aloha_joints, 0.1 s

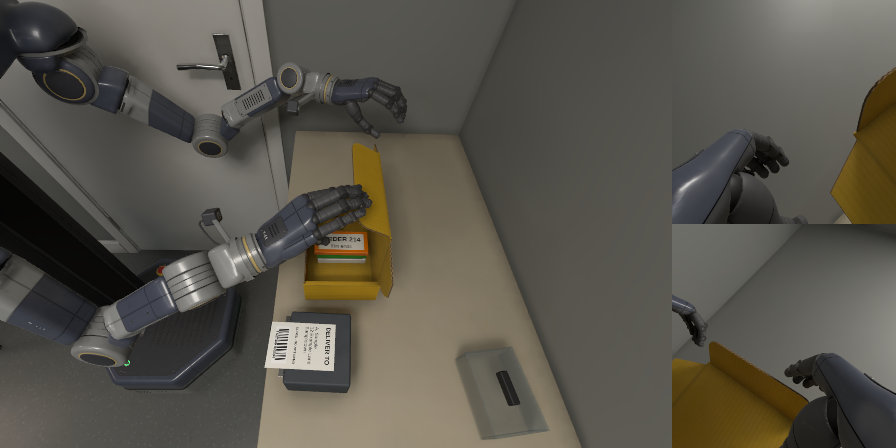R joints 15 31 -15 99 48 -35 -29, 642 -116 222, 80 38 -47, 42 20 88, 96, tips 15 -12 123, 21 106 124, 4 106 125, -13 107 121, -29 104 102. L joints 15 52 -15 71 51 -39 -32, 750 152 216, 72 -32 -62, -56 25 -79, 58, tips 15 -11 124, 21 -83 126, 4 -83 126, -12 -84 121, -27 -86 109. Torso joints 464. Base. Camera 622 -420 615, 3 60 -80, 100 0 3
[0.257, 0.903, -0.254, 1.244, 0.895, -0.677, -0.557, 0.60, 0.015, -0.011, 0.124, 0.021, -0.083, 0.126, 0.004, -0.083, 0.126, -0.012, -0.084, 0.121, -0.027, -0.086, 0.109, 0.257, 0.539, -0.259, 1.730, 0.840, -0.613, -0.512, 1.00, 0.015, -0.012, 0.123, 0.021, 0.106, 0.124, 0.004, 0.106, 0.125, -0.013, 0.107, 0.121, -0.029, 0.104, 0.102, 0.464, 0.000, 0.000, 0.000]

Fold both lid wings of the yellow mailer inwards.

[0.239, 0.900, -0.256, 1.250, 0.866, -0.668, -0.532, 0.61, 0.015, -0.010, 0.125, 0.021, -0.084, 0.126, 0.004, -0.084, 0.126, -0.012, -0.084, 0.121, -0.027, -0.086, 0.110, 0.285, 0.575, -0.257, 1.689, 0.889, -0.630, -0.545, 0.92, 0.015, 0.001, 0.124, 0.021, 0.098, 0.125, 0.004, 0.098, 0.125, -0.013, 0.098, 0.121, -0.028, 0.098, 0.106, 0.464, 0.000, 0.000, 0.000]
